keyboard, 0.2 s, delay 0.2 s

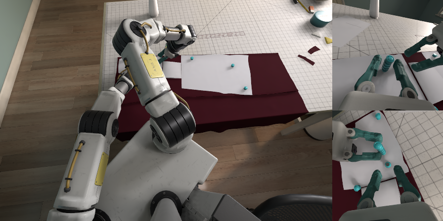R -30 654 590, -63 77 5, 11 3 99, 28. L -101 658 584, 34 30 89, 94 0 -35, 27. Camera 697, 0 91 41, 100 0 0

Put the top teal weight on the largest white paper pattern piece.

R> a10 f7 w1 i1 q3 j6
